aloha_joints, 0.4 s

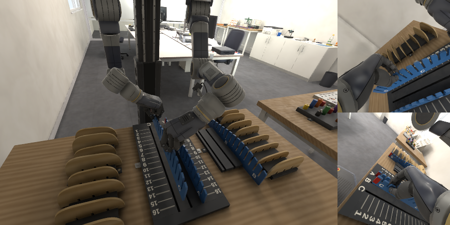R joints -7 3 8 103 46 -102 -79, 347 -75 105, 0 14 -99, 0 99 14, 1, tips 15 39 124, 24 55 126, 6 54 125, -10 43 56, -22 42 51. L joints -15 53 -3 42 45 -82 -74, 572 -77 150, 0 -13 -99, 0 99 -13, 1, tips 15 -38 124, 24 -54 125, 6 -54 125, -10 -43 55, -22 -42 51. Torso joints 687. Base. Camera 877 -217 517, -76 30 -58, 33 94 6
[-0.265, 0.928, -0.046, 0.728, 0.785, -1.428, -1.300, 0.01, 0.015, -0.038, 0.124, 0.024, -0.054, 0.125, 0.006, -0.054, 0.125, -0.010, -0.043, 0.055, -0.022, -0.042, 0.051, -0.117, 0.054, 0.142, 1.804, 0.803, -1.785, -1.385, 0.01, 0.015, 0.039, 0.124, 0.024, 0.055, 0.126, 0.006, 0.054, 0.125, -0.010, 0.043, 0.056, -0.022, 0.042, 0.051, 0.687, 0.000, 0.000, 0.000]

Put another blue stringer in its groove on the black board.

[-0.289, 0.921, -0.037, 0.574, 0.801, -1.298, -1.407, 0.00, 0.017, -0.056, 0.117, 0.022, -0.044, 0.122, 0.006, -0.048, 0.122, -0.010, -0.043, 0.056, -0.021, -0.041, 0.051, -0.096, 0.010, 0.155, 1.678, 0.787, -1.691, -1.533, 0.00, 0.016, 0.056, 0.118, 0.022, 0.044, 0.122, 0.005, 0.047, 0.121, -0.010, 0.043, 0.056, -0.021, 0.041, 0.052, 0.687, 0.000, 0.000, 0.000]
